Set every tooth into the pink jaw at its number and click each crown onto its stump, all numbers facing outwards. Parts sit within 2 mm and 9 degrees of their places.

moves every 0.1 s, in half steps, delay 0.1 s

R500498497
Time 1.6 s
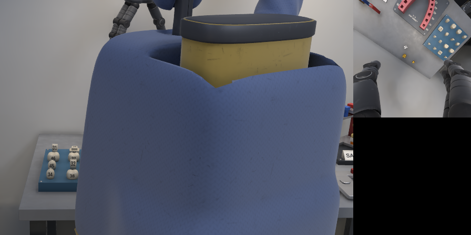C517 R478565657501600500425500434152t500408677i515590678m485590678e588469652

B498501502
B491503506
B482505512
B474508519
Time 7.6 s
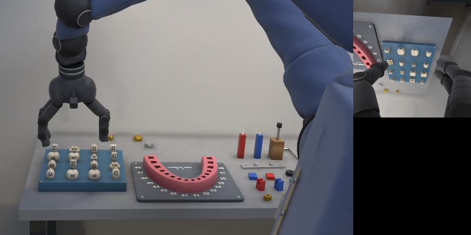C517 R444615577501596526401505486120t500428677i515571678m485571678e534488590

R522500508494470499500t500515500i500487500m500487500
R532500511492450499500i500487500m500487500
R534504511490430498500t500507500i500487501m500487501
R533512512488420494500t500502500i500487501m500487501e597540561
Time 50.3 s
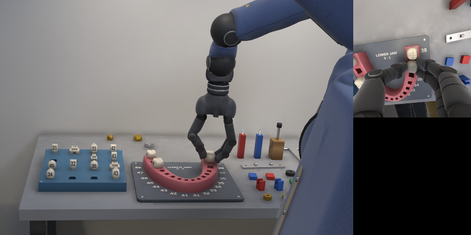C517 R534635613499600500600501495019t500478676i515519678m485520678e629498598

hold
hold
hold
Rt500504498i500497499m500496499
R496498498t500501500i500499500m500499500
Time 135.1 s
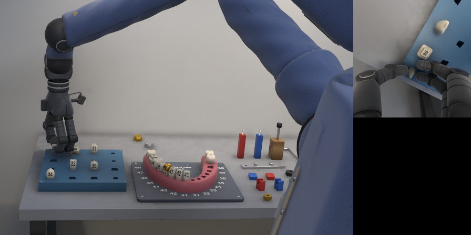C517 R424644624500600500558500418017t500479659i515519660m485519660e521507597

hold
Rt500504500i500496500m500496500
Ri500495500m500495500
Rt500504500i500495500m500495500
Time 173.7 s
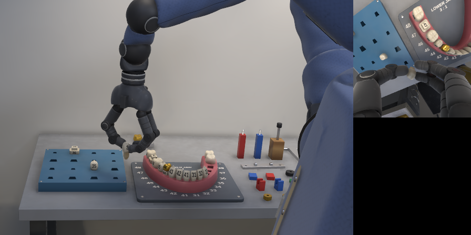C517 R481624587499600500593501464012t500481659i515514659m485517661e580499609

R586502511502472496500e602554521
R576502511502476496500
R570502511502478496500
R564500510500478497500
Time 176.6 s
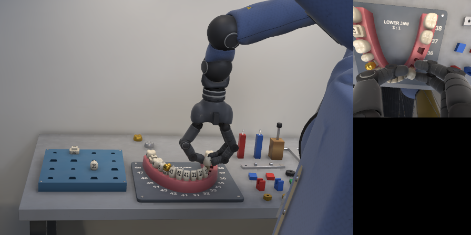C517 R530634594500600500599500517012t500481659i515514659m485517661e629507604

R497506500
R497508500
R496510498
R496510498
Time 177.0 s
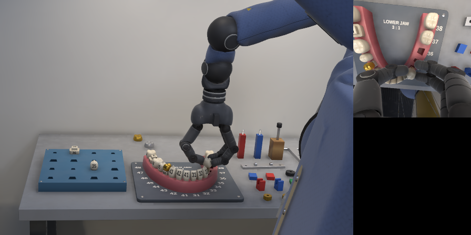C517 R531635594500600500598500518012t500481659i515514659m485517661e629508604

R496510498
R496510498
R496510498
R496510498
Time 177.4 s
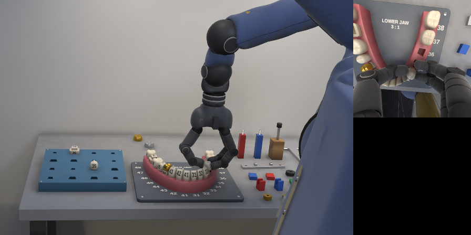C517 R530637594500600500598500518012t500481659i515514659m485517661e628509606

R497510497
R497510497
R496510498
R496510498
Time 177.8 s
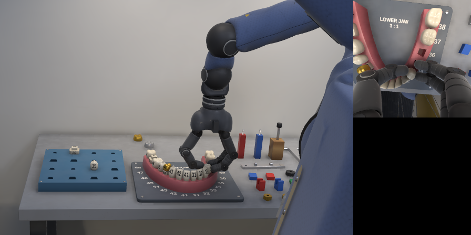C517 R531639594500600500598500518012t500481659i515514659m485517661e628511607

R496508498
hold
hold
Rt500502499m500497499
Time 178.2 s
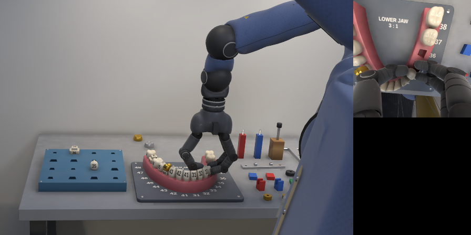C517 R531640594500600500598500518012t500481659i515514659m485517661e628511607

R496500498t500501500m500499500
R496498498t500498500i500502500m500501500
R495492497t500499500i500501500
R495476497t500498500i500502500m500502500
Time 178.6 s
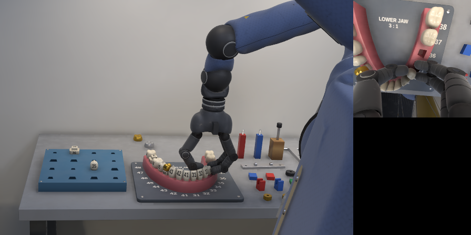C517 R531640594500600500598500518014t500480659i515515659m485518661e628511607

R493462498500502500500t500497500i500503500m500503500
R472454500500508500500t500496499i500507500m500505499
R447460501499516498500
R433478503499522498500t500499500e458526528
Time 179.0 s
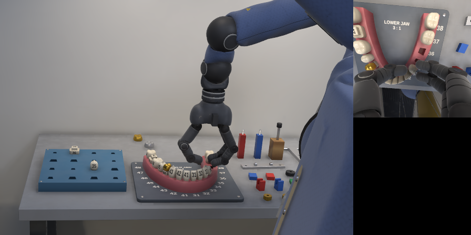C517 R527632594499600500599501514021t500476659i515519659m485521661e625507606

R428494503500526500500i500502501m500501500e454532532
R427500502500528500500
R429498501500528500500
R429498501500526500500e439470498
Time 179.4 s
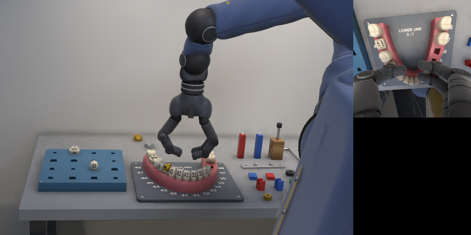C517 R515630595500600500600500498024t500476659i515522660m485523660e614509610

R428498503501526502500e435442480
R427498505501526502500e434450481
R418498504500530503500e437478494
R410500506500534503500
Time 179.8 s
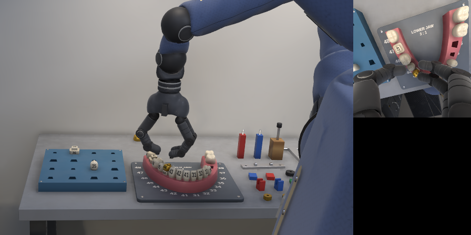C517 R498630595501600500597499476024t500476659i515522660m485523660e591496606

R398498507500536503500
R390498506500540503500
R384498506500546503500e410512503
R390500506500548503500e419526508
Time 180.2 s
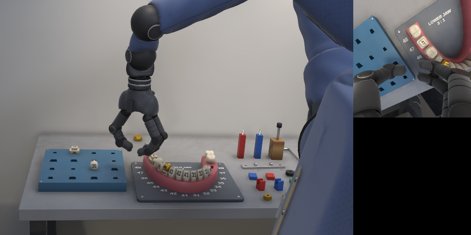C517 R476630597501600500586499450024t500476659i515522660m485523660e569494605

R403506506500548503500e429528508
R427516505500540503500e447528507
R446524503501530502500e462528510
R470526501501518502500e482526512
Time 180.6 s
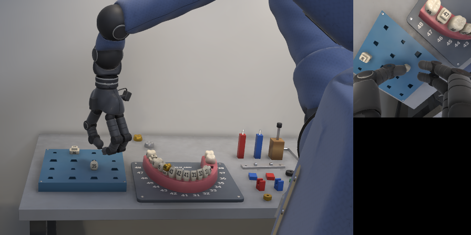C517 R458632598501600500566499425024t500476659i515522660m485523660e554498604

R487522500
R497514500
hold
hold
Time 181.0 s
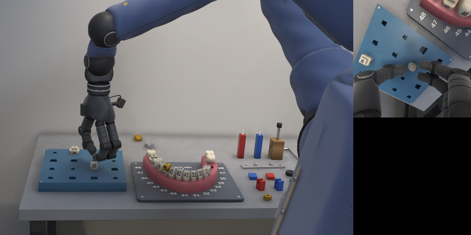C517 R456636598501600500562500422024t500476659i515522660m485523660e552499605

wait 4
R499502498
hold
hold
R497504500
R497512500500502500500
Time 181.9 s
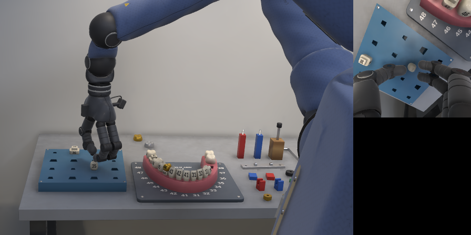C517 R456636598500600500562500422024t500476659i515522660m485523660e552499605

R499524498
R499532498
R497532500
R497524500
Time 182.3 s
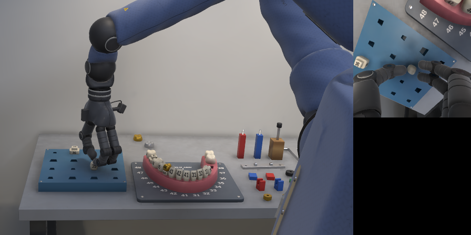C517 R456641598500600500562500421024t500476659i515522660m485523660e551501606

R499516498
hold
hold
Rt500505500i500495500m500496500
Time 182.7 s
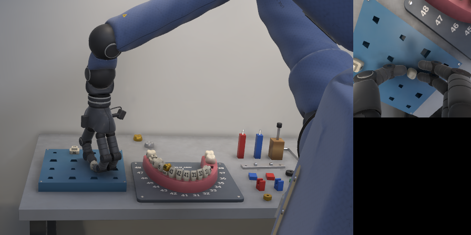C517 R456644598500600500562500421024t500476659i515522660m485523660e550503606

Rt500506500m500495500
Ri500495500m500495500
Rt500503500i500495500m500495500
Rt500498500i500495500m500500499
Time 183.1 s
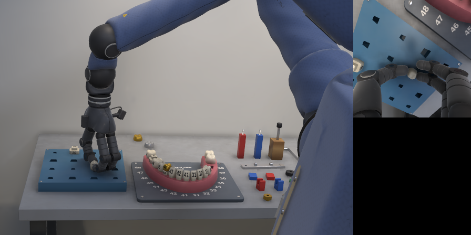C517 R456644598500600500562500421015t500481659i515517660m485519661e550503606

Rt500500499i500499499m500498499
Rt500502498i500500499
hold
Rt500503498i500499499m500496499
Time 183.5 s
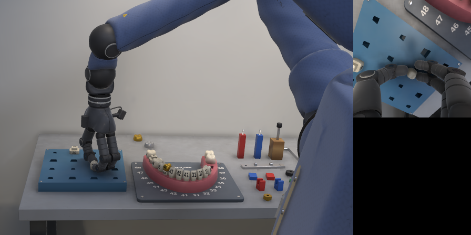C517 R456644598500600500562500421014t500481658i515515660m485519660e550503606

Rt500503499
hold
hold
R497494500i500499500
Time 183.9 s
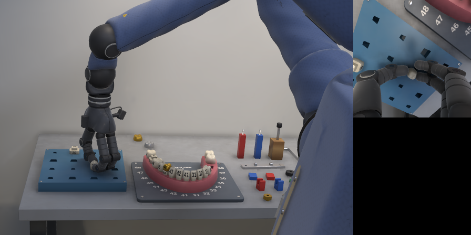C517 R456644598500600500562500421013t500481659i515514659m485519660e550503606

R497484500
R499470498
R499458498
R499444498
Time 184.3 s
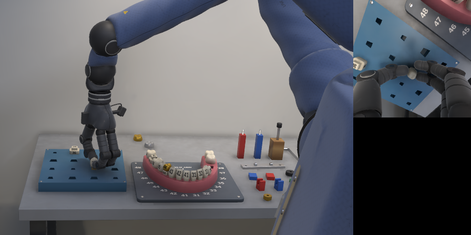C517 R456640598500600500562500421012t500481659i515513659m485519660e552500605

R503434497500498500500
R526438497500488500500
R554452500502474499500
R585474501500458497500e598502516
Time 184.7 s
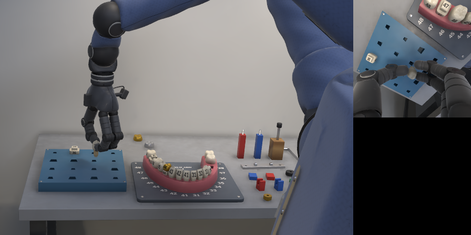C517 R460627598499600500566501425012t500481659i515513659m485519660e562494604

R607490502500448497500
R614502501500446497500
R608502501500450497500
R598502498500456497500
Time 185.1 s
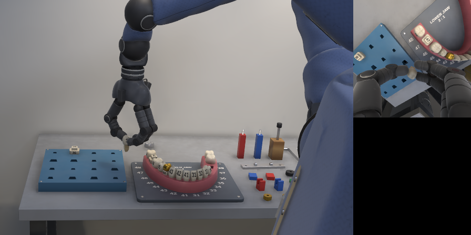C517 R482624599499600500588501453012t500481659i515513659m485519660e585496607

R586502498500460497500
R577502500500464497500e592546516
R572502501500466497500e590540510
R574504500500466497500e582498483
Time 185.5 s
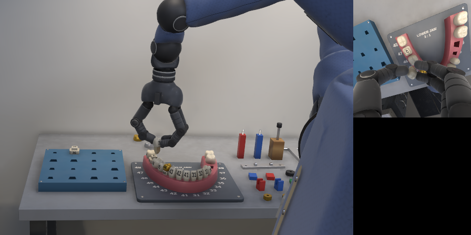C517 R501624599499600500598501481012t500481659i515513659m485519660e605503609

R577500500500464497500e571450454
R581498499503462497500e564428436
R584500499502460499500e568442438
R588506501500456497500e579474452
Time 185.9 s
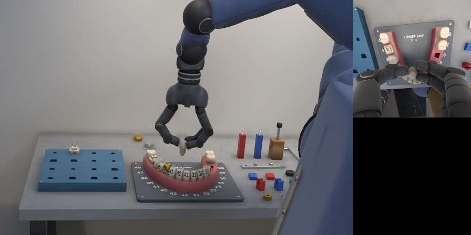C517 R518625599499600501600500508012t500481659i515513659m485519660e618489597

R572520504499464498500e570504475
R548536502500478500500
R520540499
R505534496500498497500
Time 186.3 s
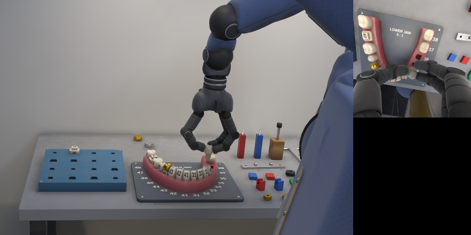C517 R531628600499600500596501529012t500481659i515513659m485519660e627490593

R499520498
R497510500
hold
hold
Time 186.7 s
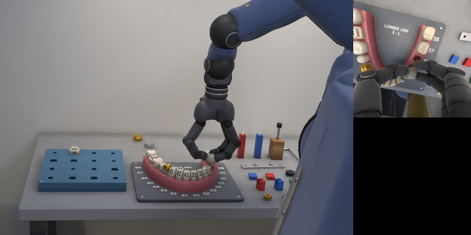C517 R532634600500600500596500530012t500481659i515513659m485519660e626492596

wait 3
R496500498
R495498497
hold
R496500498
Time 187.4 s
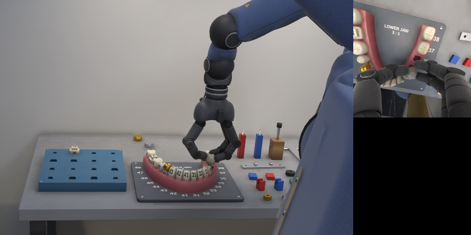C517 R532633600500600500596500530012t500481659i515513659m485519660e626492596

Rm500495498
hold
R496500498
R495502497
R496506495500498500500
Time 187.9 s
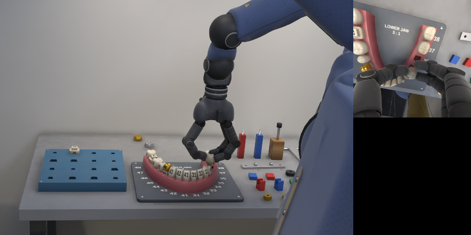C517 R532634599500600500596500530012t500481659i515513659m485518660e625492596

R497508497
R497510500
R497510500
R496510498
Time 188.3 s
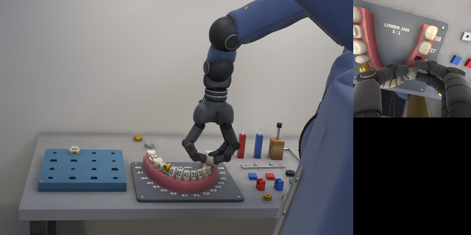C517 R532636599500600500595500530012t500481659i515513659m485518660e625494597

R496510498
R496510498
R499510498
R499510498
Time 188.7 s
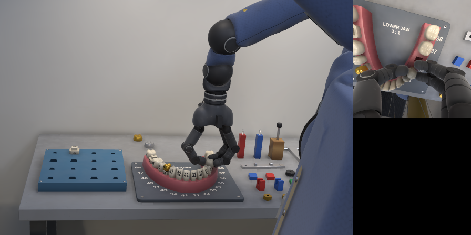C517 R532638599500600500595500530012t500481659i515513659m485518660e625495598

R496510498
R496510498
R497510500
R499508498
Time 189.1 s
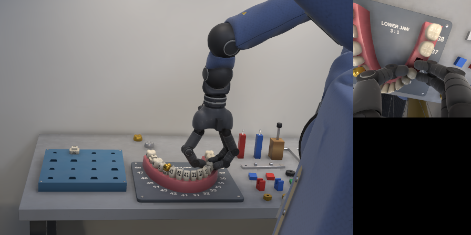C517 R532640599500600500595500530012t500481659i515513659m485518660e624496599

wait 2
R496500498
hold
Rt500502499m500497498
Rt500501500m500499500
R496498498t500499500i500501500m500501500
